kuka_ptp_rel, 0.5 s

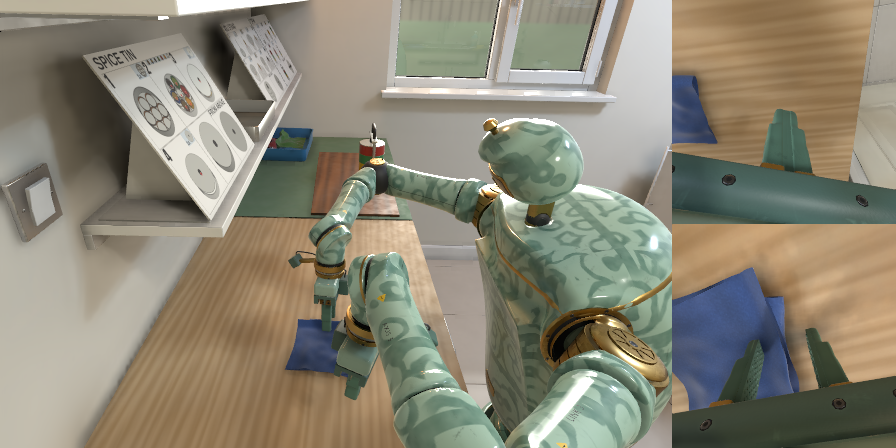R joints 112 35 -98 109 -116 93 54, 514 -108 20, 0 10 -100, -14 -99 -10, 43. L joints 126 50 -91 127 135 -111 94, 461 186 132, 13 0 -99, 34 94 4, 0. Torso joints 153. Base. Camera 480 656 676, 3 -88 -47, -100 -4 2

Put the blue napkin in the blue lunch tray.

R: PTP_REL {A1 -0.55, A2 -0.02, A3 -0.22, A4 -0.09, A5 -0.38, A6 -0.47, A7 0.18}
L: PTP_REL {A1 -0.01, A2 -0.03, A3 0.00, A4 -0.06, A5 0.00, A6 -0.01, A7 -0.02}
